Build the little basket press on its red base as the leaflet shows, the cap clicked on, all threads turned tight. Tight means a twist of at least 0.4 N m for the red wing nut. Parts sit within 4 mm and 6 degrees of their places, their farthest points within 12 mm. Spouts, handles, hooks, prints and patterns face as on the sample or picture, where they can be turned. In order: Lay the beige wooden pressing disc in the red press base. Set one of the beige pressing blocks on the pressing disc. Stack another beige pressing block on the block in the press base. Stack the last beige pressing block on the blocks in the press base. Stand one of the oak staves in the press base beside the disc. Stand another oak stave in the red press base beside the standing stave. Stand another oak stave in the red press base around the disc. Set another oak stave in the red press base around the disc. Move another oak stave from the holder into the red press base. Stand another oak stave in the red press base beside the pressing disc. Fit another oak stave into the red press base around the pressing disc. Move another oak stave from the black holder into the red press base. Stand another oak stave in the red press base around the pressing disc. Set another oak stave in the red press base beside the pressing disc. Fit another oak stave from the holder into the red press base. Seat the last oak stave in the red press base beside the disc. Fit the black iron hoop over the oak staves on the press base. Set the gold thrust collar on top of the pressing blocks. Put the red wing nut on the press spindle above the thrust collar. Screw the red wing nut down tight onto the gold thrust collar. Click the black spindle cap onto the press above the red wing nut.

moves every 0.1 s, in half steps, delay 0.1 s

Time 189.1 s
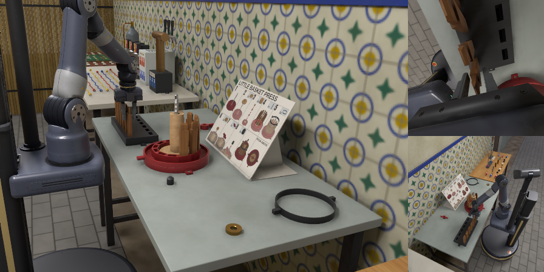C519 R427617640500600499592500540032e399499586

hold
hold
hold
hold
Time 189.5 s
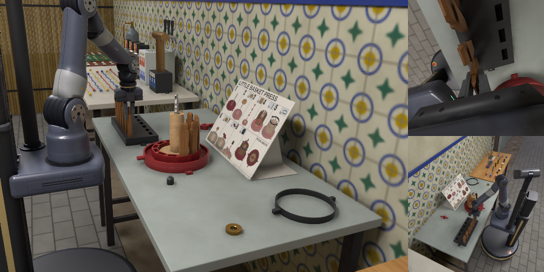C519 R428617640500600499592500540013e399499586

R499496499
R499482499
R500468497
R500466497500498500500
R503470494500494500500
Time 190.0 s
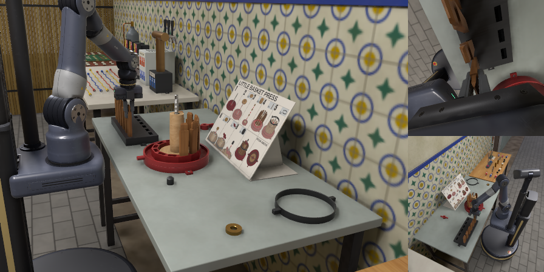C519 R428612640500600499592500540013e398498583

R516474479500482500500
R532478458500472500500
R548480435500468500500
R561480419500466500500
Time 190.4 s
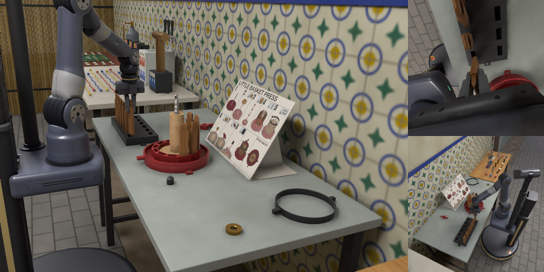C519 R432607634500600499584500554013e396497576

R567478414500464500500
R567478411499464499500
R567476411499464499500
R566472413499466499500
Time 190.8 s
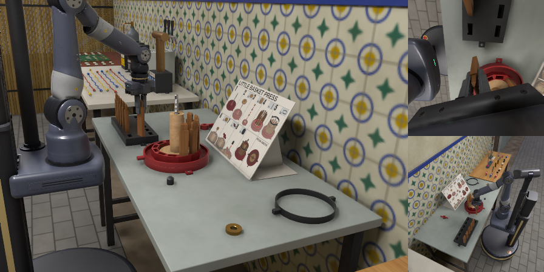C519 R447602615499600500567500574013e394496569

R563470410499466499500
R562468408499466499500
R563472410499468499500
R567478411499468499500
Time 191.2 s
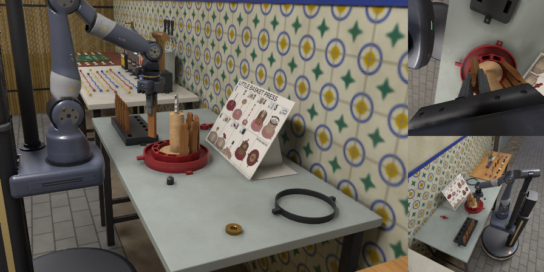C519 R460596596500600500546500589013e393496566

R572494413497466500500
R571512421497466500500
R557532441499468499500
R538546461499472499500
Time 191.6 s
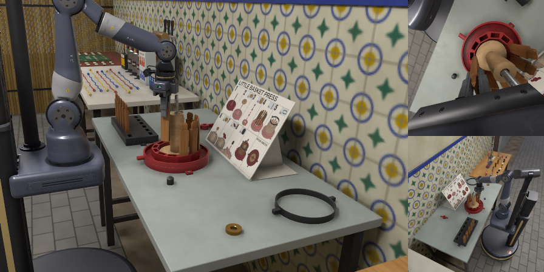C519 R475596579499600500523500597013e403497566

R519544482499482499500
R506532494
R500516500
hold
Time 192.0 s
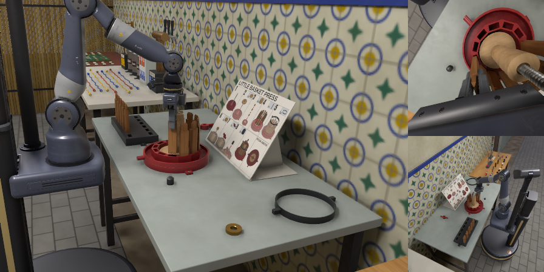C519 R478605575500600499512501599013e409498567

hold
hold
R497500500
R496504501
R497510500
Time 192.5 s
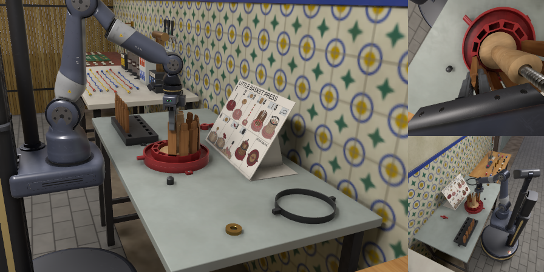C519 R478605575500600499512501599013e409498567

R499518499
R500530500
R500540500501498501500
R499536499
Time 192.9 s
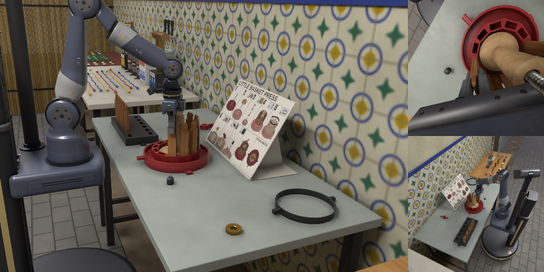C519 R478611575499600500511500599013e413499567

R499528499
R497516500
hold
hold
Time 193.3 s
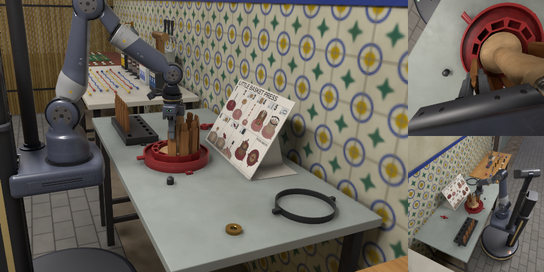C519 R478613575500600500511500599013e414499567

R500506500
R500500500500500500519
hold
R499498499
hold
